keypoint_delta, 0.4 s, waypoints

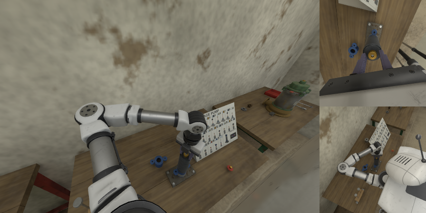R 129 503 269, -1 100 0, 77 1 -64, 37. Base. Camera 732, 0 61 79, 100 0 0

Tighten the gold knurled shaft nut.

R500499500488501451512501549 B500500500
